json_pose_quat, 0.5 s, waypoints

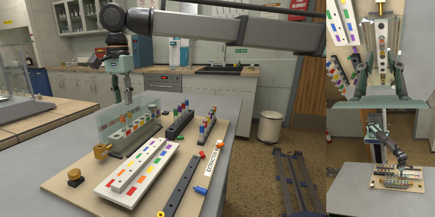R 818 470 1045, 1 0 -100, 100 2 1, 32. Base. Camera 457 888 1193, 44 -84 -32, -89 -45 -3
{"arm": {"position": [0.818, 0.470, 1.045], "rotation": [0.001, 0.701, 0.713, 0.002], "gripper": 0.032}, "base": [0.000, 0.000, 0.000]}

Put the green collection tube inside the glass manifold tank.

{"arm": {"position": [0.705, 0.331, 1.023], "rotation": [-0.001, 0.701, 0.713, -0.001], "gripper": 0.034}}
